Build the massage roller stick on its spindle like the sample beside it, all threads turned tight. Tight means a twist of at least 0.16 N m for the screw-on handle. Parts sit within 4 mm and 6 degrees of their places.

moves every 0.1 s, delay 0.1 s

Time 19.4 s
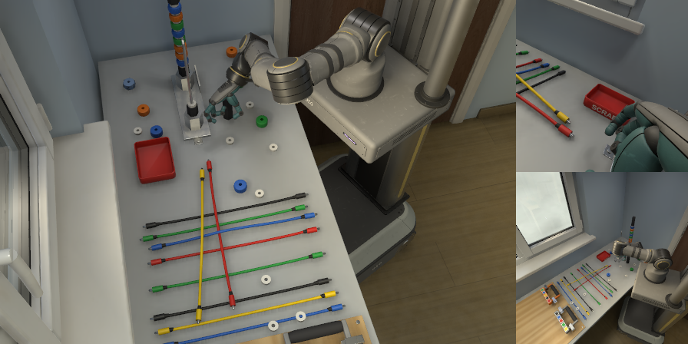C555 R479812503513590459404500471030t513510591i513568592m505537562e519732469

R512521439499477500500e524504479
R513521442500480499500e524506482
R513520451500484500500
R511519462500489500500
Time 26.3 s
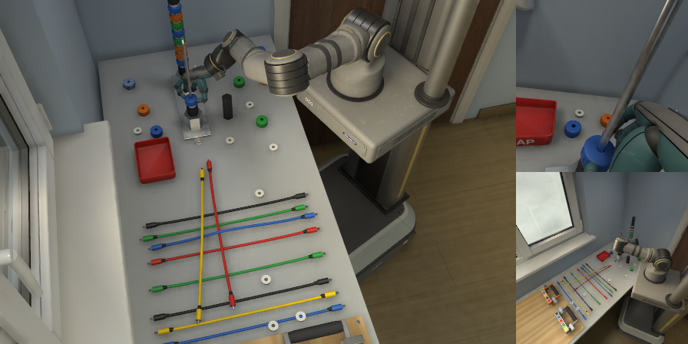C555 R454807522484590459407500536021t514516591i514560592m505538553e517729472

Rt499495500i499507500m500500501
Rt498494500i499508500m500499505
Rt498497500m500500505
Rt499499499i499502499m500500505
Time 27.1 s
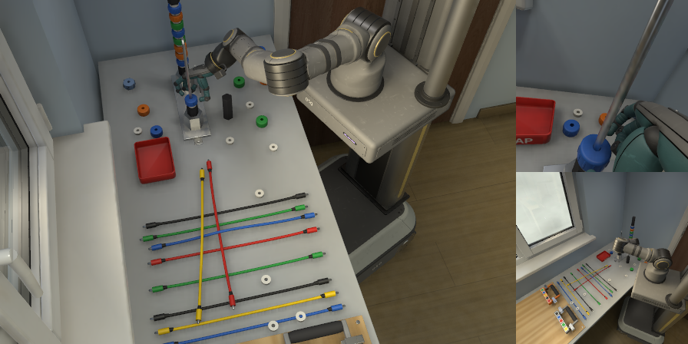C555 R455807523484590459407500536029t513511591i513568591m505537561e517729472

R531491517500494499500t500504500i500496500m500500499
R541492501500487499500t500503500m500500501
R546495483500480500500t500501500m500499500e505502493
R542500463500475500500m500500501e513504484
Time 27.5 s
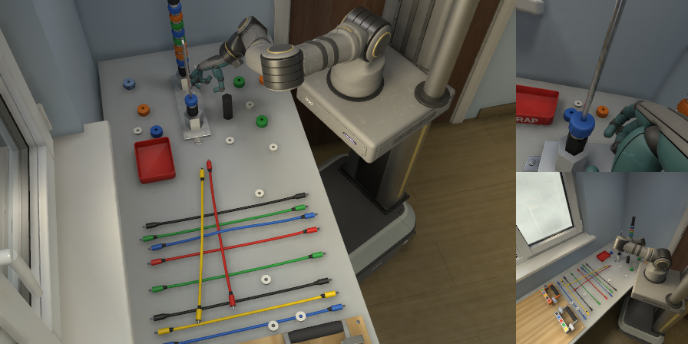C555 R468804527489590458403500526024t513514591i513564591m505537562e515728475

R535504451499472500500i500498500e517504480
R527509444499471499500t500502499i500496499m500500499e521502477
R523511441499471499500t500499500i500499500m500500501e523503479
R521514440500471499500t501501500i500501500m500500501e526504478
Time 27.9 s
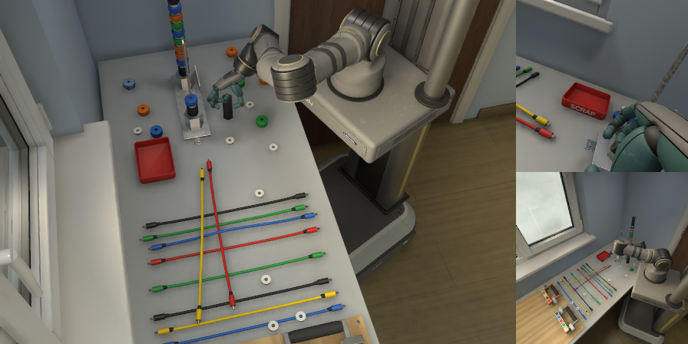C555 R481806509504590456400500491021t513515590i514562591m505537562e520729468

R520517441500471500500m500500501e527505478
R520521442500471500500t500501500e525508482
R520524444499472500500e523509484
R521527447499472499500e521513486
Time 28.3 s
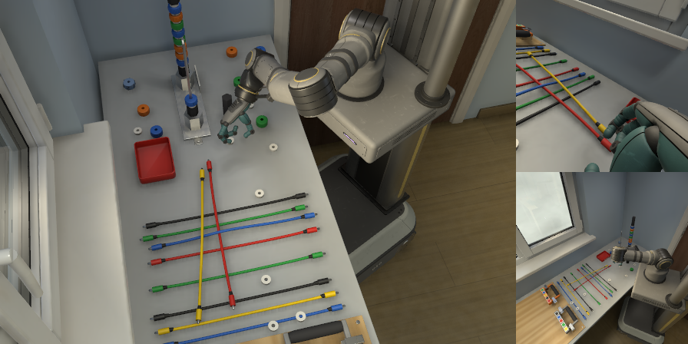C555 R489813487520590461411500455022t514516590i514563591m505537563e530731460

R521530452500474500500e519517489
R519530461500479500500
R515527471500485500500
R509517484500491500500
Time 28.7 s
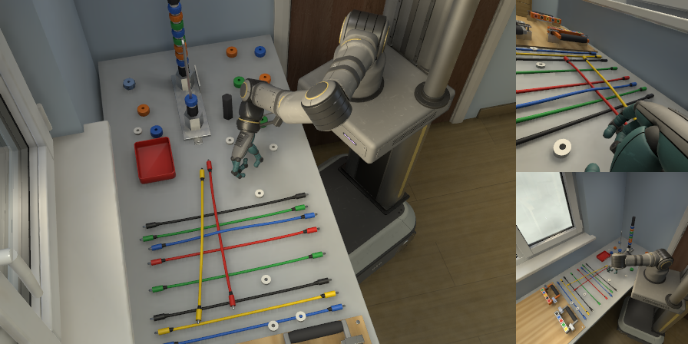C555 R497824470531590469429500430022t513516590i514563591m505537563e538736456

hold
R500501499
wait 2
R505508493
R509516485
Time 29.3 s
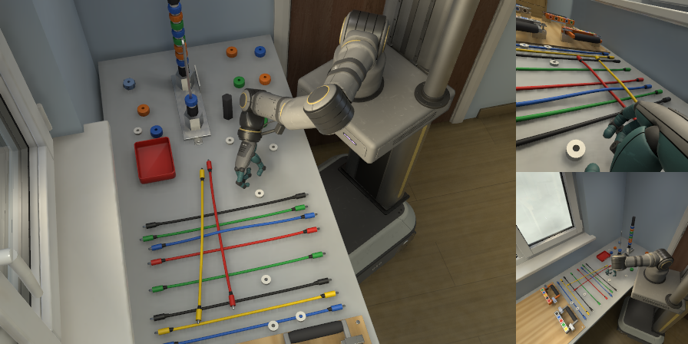C555 R499827467532590471433500426022t513516590i514563591m505537563e539739455

R511520484
R507517488t500503500i500498500
R504513494t501505500i501495500
R501509497
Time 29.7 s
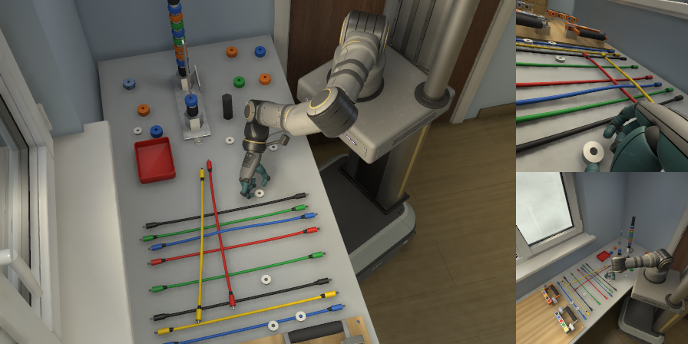C555 R502833462532590471433500426021t513516590i514563591m505537563e541740454

Ri501496500
Rt500502500i500496500
Ri500496500
Rt500502500i500496500
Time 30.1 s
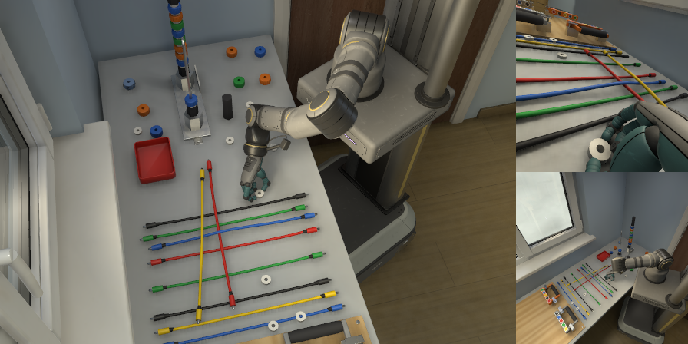C555 R503835461532590471433500426014t515520590i515557591m505537563e541741454

Rt500503500i500496500
R499499501t499500500i500499500
R497490504500502500500t500502499i501498499m500500498e502497499
R493479509500505500500t500504498i501497498m500500497
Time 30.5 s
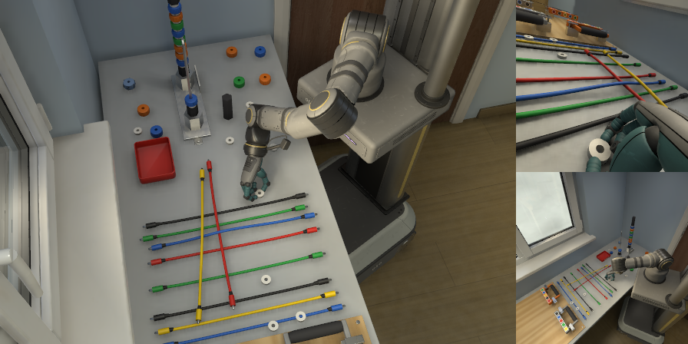C555 R503835461532590471433500426011t515522591i515554592m505537563e541741454

R486465517500509500500t500502499i500498499
R479456526500512500500t500502500i500497500m500500497
R474450531500515500500t500501500m500500497e493473506
R473448532499516500500t500502500i500496499e493473507
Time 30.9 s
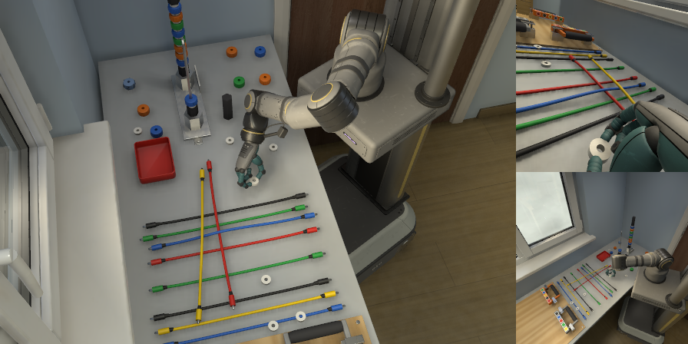C555 R498824467529590468426500433010t514523590i515555591m505537560e541734454

R473447532499517500500i501496498m500500498e495473507
R473447531500517500500t501503499m500500498e496472509
R473447530500517500500i501495498m500500497e499473509
R474446529500517500500t501504498e501475509
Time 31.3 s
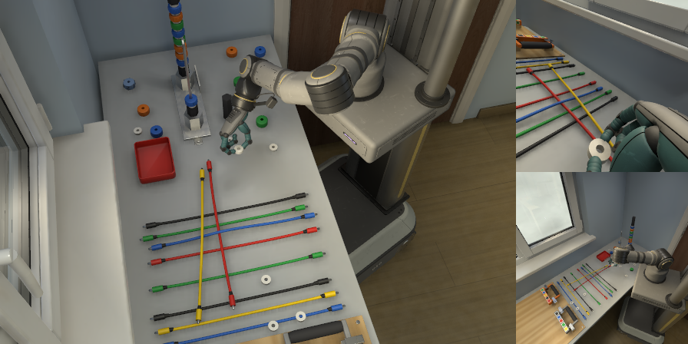C555 R489807477522590463415500448010t514523591i515554592m505537557e538724457

R474445529500517500500t500505498i501495498m500500498e503477508
R475445528500517500500m500501498e503479507
R475445528500518500500e503482507
R474445528500518500500e502485506
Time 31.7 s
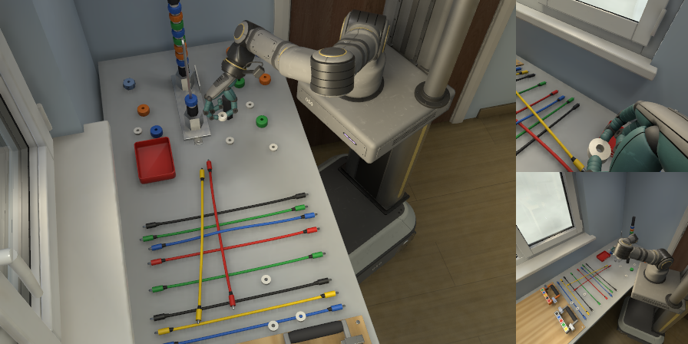C555 R478784489513590458404500471010t515523590i515554592m505537554e539715460

R474446529500518500500e499488507
R474447530500519500500e497490507
R474448532500520500500e493492508
R474451535500521500500e489494510
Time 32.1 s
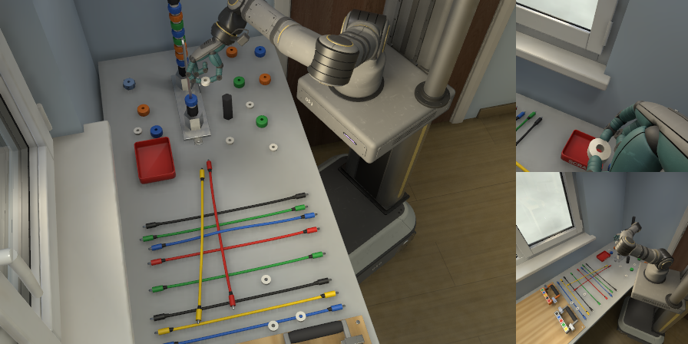C555 R468763500502590456400500494010t514523590i515554592m505538553e539710463

R474458540500522500500e484496512
R475468543500523500500e482498513
R480488536500519500500e484501509
R487506525500513501500e488505505
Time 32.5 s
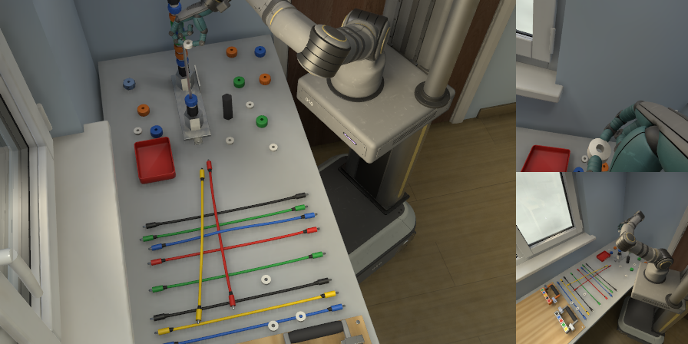C555 R458747515491590457403501523010t514523590i515554592m505538553e533708468

R493512512500507501500
Rt501502499i500496498
Rt501501500i500497499m500500501
Rm500499502
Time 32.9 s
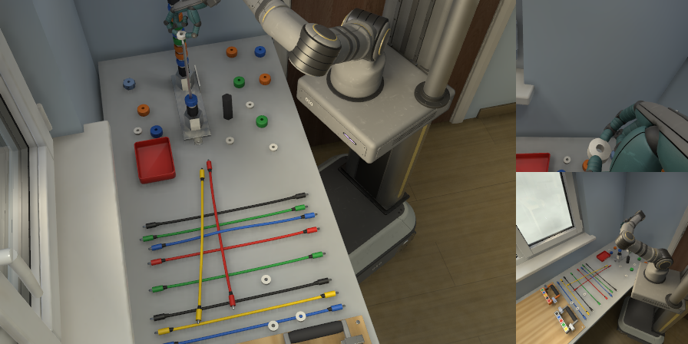C555 R454749522485590459406500535010t514523590i515554592m505538553e530709469

Rm500499503
hold
R500501500
R501503501
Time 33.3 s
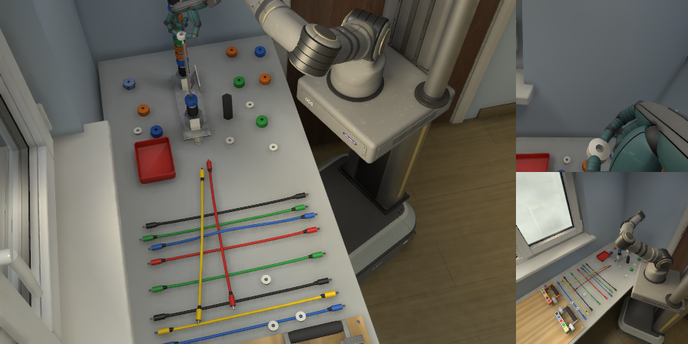C555 R454749521485590459406500535010t515523591i515554592m505537556e530709469

R500504501
R500506500
R500507500
R500510500
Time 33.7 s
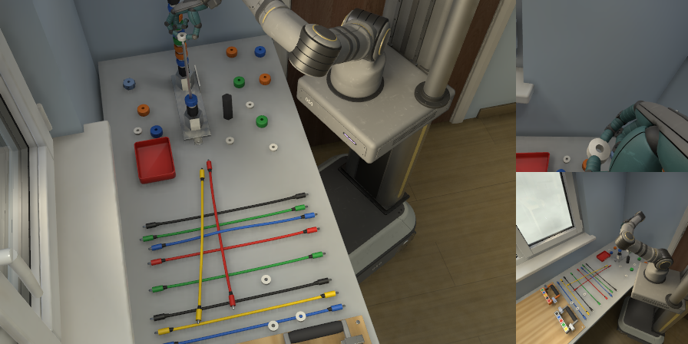C555 R455750522485590459406500535010t515523591i515554592m505537556e530710469

R499520500
R499533500
R500548500e491514498
R500558500e488520497
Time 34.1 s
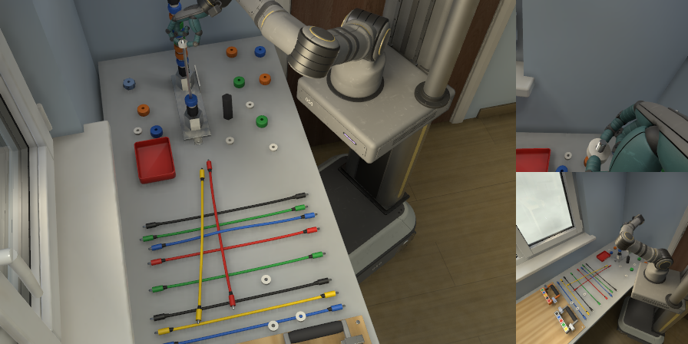C555 R455758522485590459406500534010t515523591i515554592m505537556e529711469

R500563501e485523499
R500564500t499501499m500500501e485523501
R500564501t499502499i500496498e484527502
R500563500t500503499i501496498m500500499e484529504
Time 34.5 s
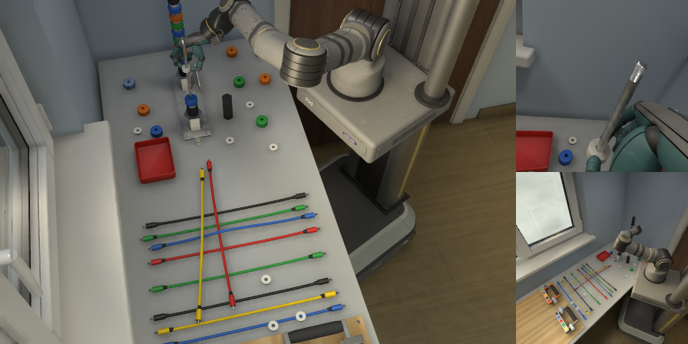C555 R455780522485590459406500534010t515523591i515554592m505537556e524719469

R500554500i501495498e486528504
R500542500i500496498
R500526500t500501500i500499500m500500501
R500514500t500499500i500501500
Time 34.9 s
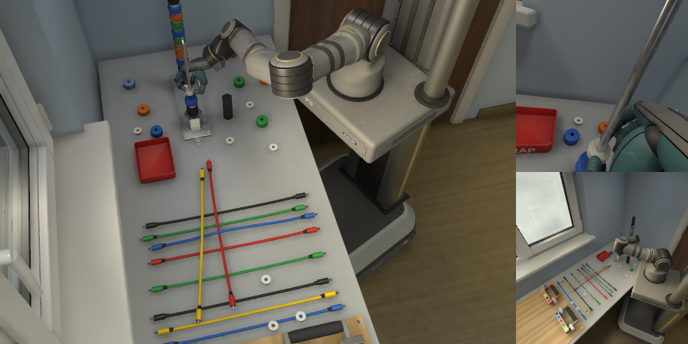C555 R455801522485590459406500534010t515523591i515554591m505537555e519729470

R500505500t500498500i500502500
Rt500498500i500502500
Rt500497500i500502500
Rt499495500i499506500m500500501
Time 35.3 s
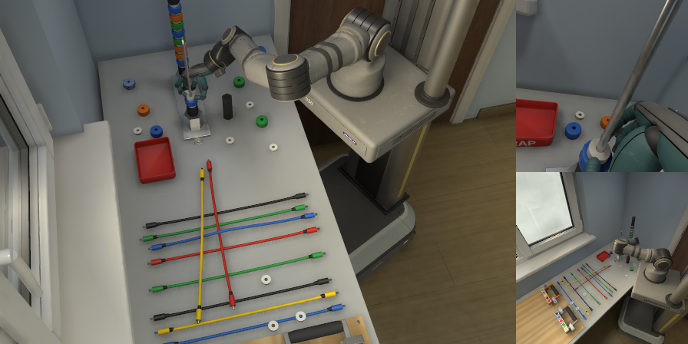C555 R455805522485590459406500535013t515521591i514556592m505537556e518731470

Rt499495500i499507500m500500503
Rm500500504
Rm500500504
R500499502t500498500i500502500m500500503
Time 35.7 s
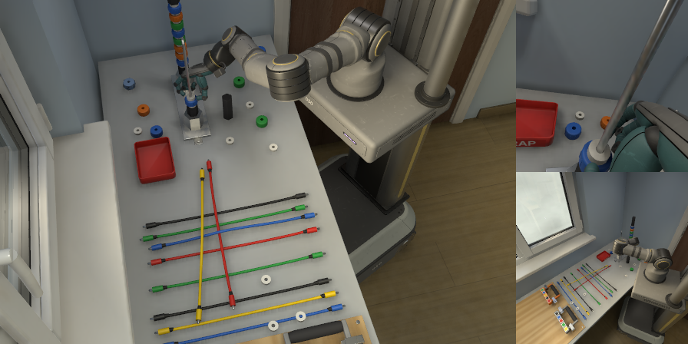C555 R455805522485590459406500535021t514516591i514563592m505537559e518731470

R503498509t498495500i499505500
R508497518
R518497528t499497500
R528497536500501500500e485505518
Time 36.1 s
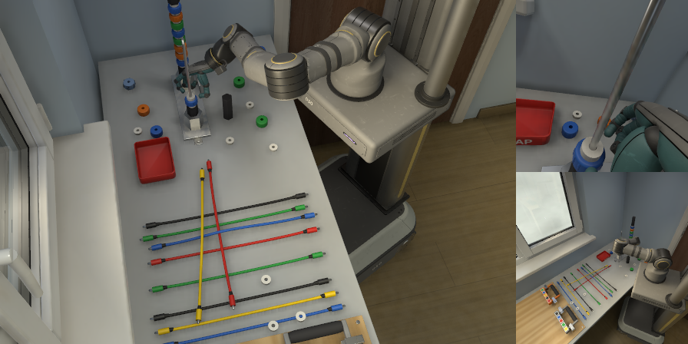C555 R456804524485590459406500535028t512512591i513567592m505537562e516731472

R537500540t501499500e483508520
R543503540500501500500e482512523
R546509539e480516528
R547514538500501499500e479518536
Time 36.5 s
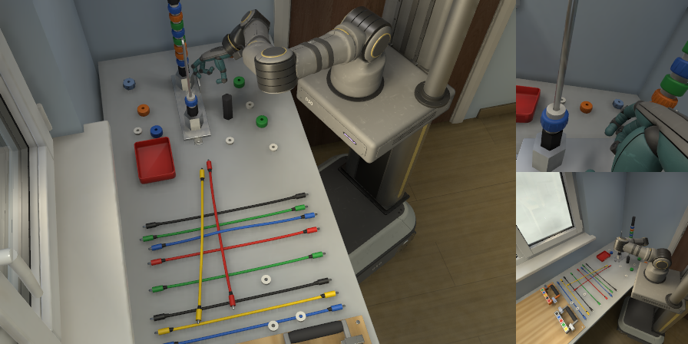C555 R469804538484590459407500536030t513510591i513568592m505537562e510734479

R546519537
R545523536500501499500e480513551
R545524536500501500500e482503561
R546523536e486495570
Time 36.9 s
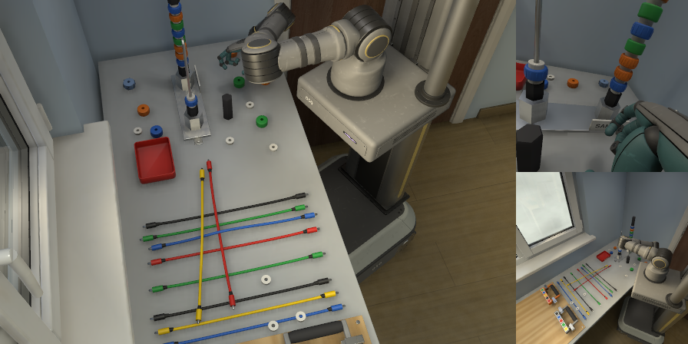C555 R486811552484590459407500536030t513510591i513568592m505537562e503740494

R545521535e493495572
R544519533e500500568
R537519527500501499500e505506556
R529518519e507512540
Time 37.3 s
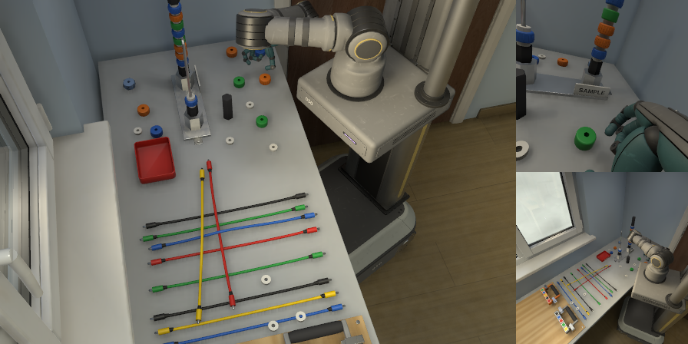C555 R503819566483590459407499537030t513510591i513568592m505537562e500739521

R517513510e505510522
R507505504
hold
hold
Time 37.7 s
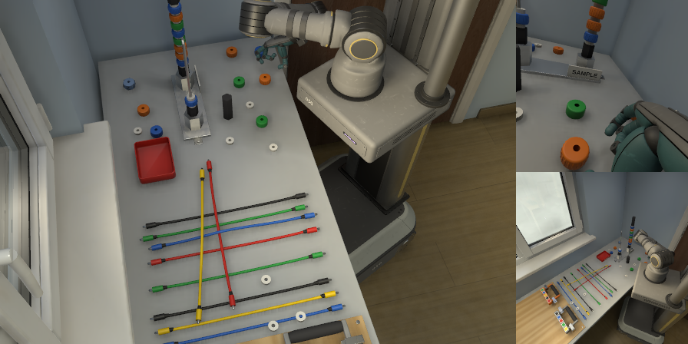C555 R511824571483590459407500538030t513510591i513568592m505537562e501742532

R493508492
R488516485
R487519484
R491517488t500501499i501497499
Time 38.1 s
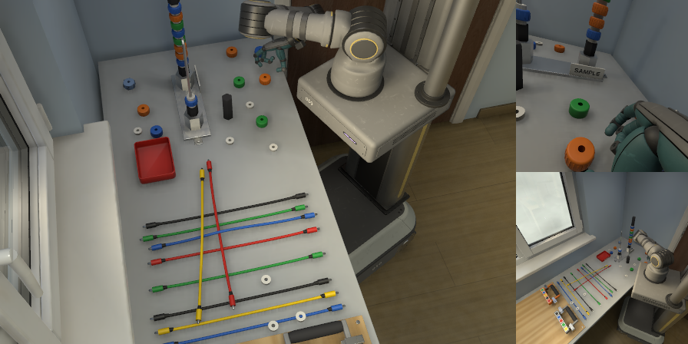C555 R509827569483590459408500538030t513510591i513568592m505537562e501743530

R495513493t500503499i501495499
R497509496t500505500
Rt500505500i500495500
Ri500495500
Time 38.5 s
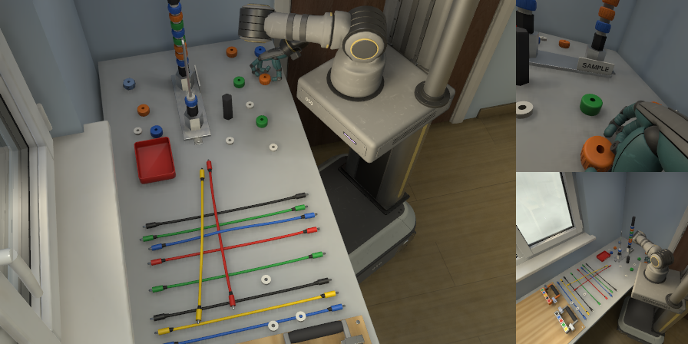C555 R507832565484590459407500538026t513512590i514565591m505537562e501744528

R500500500t500503500
Ri501495501
Rt500499500i500499500
R499498500t500501499i500497499m500500498
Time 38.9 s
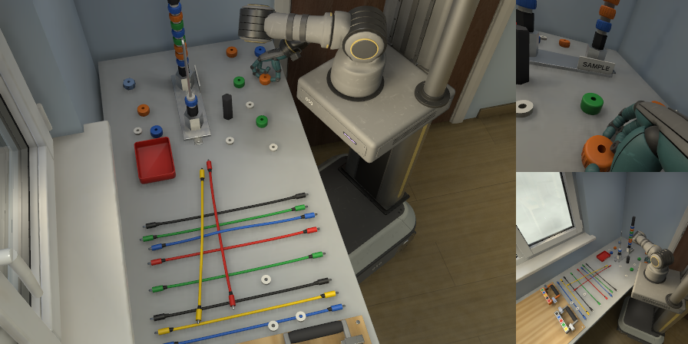C555 R507833565484590459407500538020t513516591i514560592m505537562e501744529

R494490500t500504499i500496498m500500497
R488480501
R477467498t501506499i501494498m500500497e497474479
R469457495e498466470
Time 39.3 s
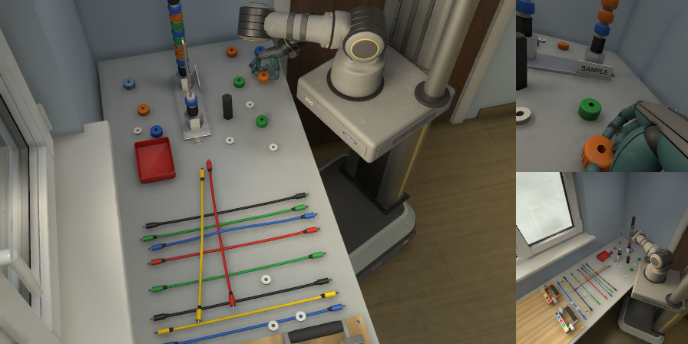C555 R505829565484590459408500538019t513517590i514559591m505537559e500741527

R465450489500501500500m500500497e502459463
R467447485500502500500e507455460
R470446481m500500497e512455457
R472445479500502501500e518456456
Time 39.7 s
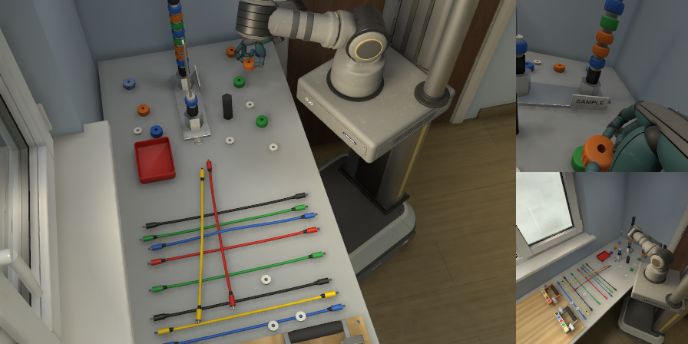C555 R493812562483590460408500539018t514517591i514559591m505537556e501727514

R474444477500502501500e524459456
R475444476499503500500i501493498m500501498e530462456
R476444476499503500500e533467457
R476445476e535473459
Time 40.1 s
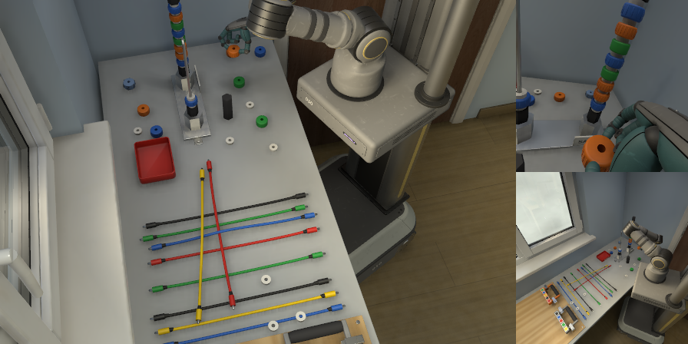C555 R483791554482590460409500542018t514518591i514559591m505537554e509711497

R476445475500502500500e536480461
R476446473500503500500e537487463
R476446472e534493466
R475446472500503501500e530498471
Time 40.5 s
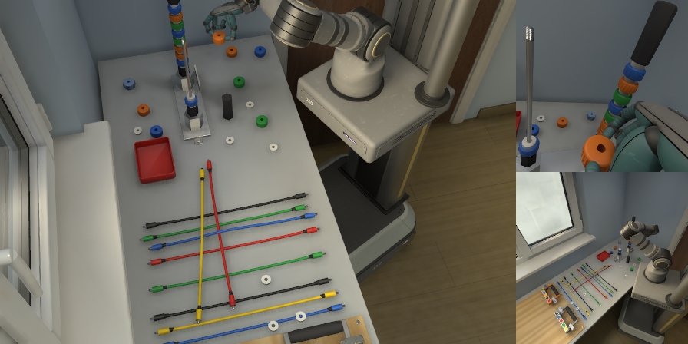C555 R474770545481590461411501545018t514518591i514559592m505538553e523703482

R474448471500503500500e525502475
R473451468500503500500e522505478
R471458464499503500500e517508481
R470468462499503501500e513510484
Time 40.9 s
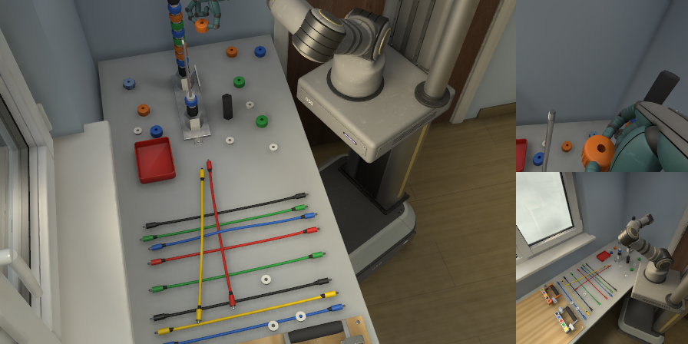C555 R464751534479590462412500548018t514518591i514559592m505538553e533703472

R475489469
R483507479
R491512491
R496507497
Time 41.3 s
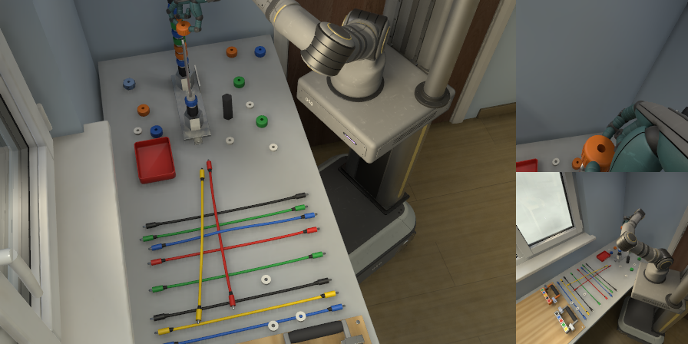C555 R455744522478590462414500551018t514518591i514559592m505538553e536707467

hold
R500501500
hold
hold
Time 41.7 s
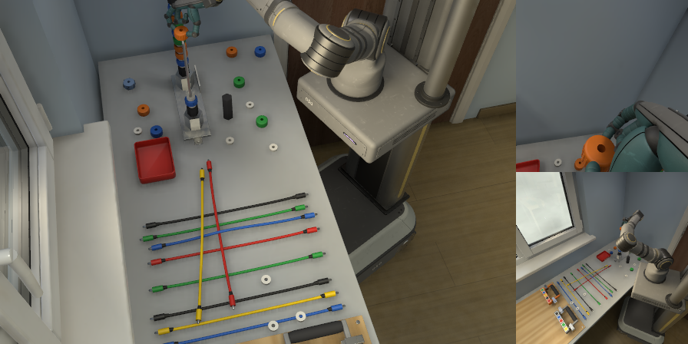C555 R454746521478590462414500551018t514518591i514559592m505538553e536707466

R499501500
R499503500
R499505500
R500506500
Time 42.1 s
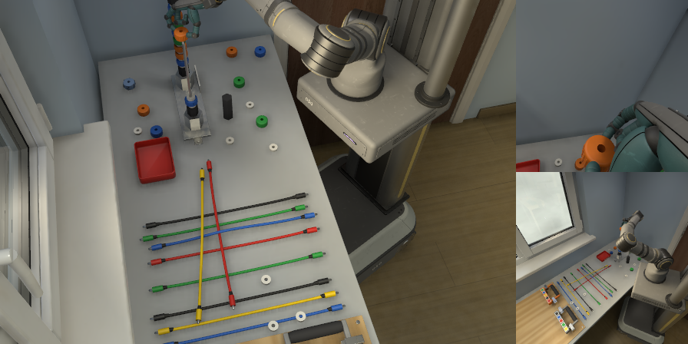C555 R454747521478590462414500551018t514518591i514559592m505538553e536707466

R500507500
R500510500
R500520500
R499532501e494509498
